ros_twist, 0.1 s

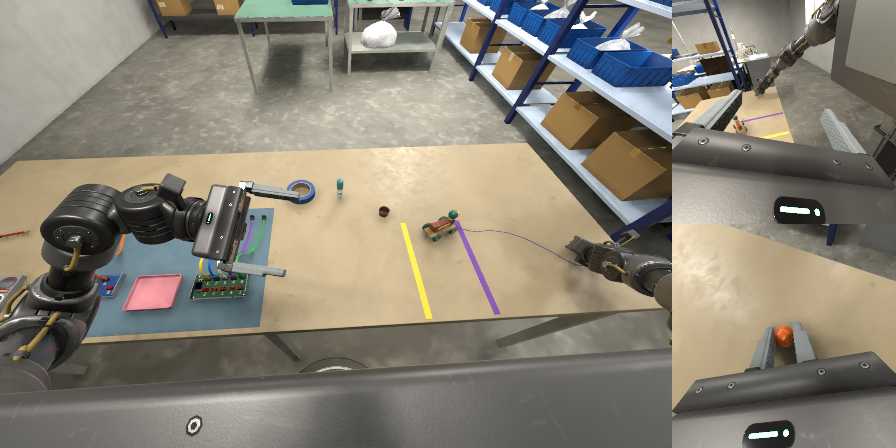R 482 -851 15, 54 -55 -64, -71 -70 0, 24. L 334 63 402, -18 -98 -7, -92 19 -35, 110. Base. Head -3 54. Camera 123 -4 706, 59 -3 -81, -6 -100 0

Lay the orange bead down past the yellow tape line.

right_twist: {linear: {x: 0.005, y: -0.001, z: -0.001}, angular: {x: -0.01, y: -0.03, z: 0.00}}
right_gripper: {position: 0.060}
left_twist: {linear: {x: 0.000, y: 0.000, z: 0.000}, angular: {x: 0.00, y: 0.00, z: 0.00}}
left_gripper: {position: 0.110}
cmd_vel: {linear: {x: 0.000, y: 0.000}, angular: {z: 0.00}}
head: {pan: 0.00, tilt: 0.00}
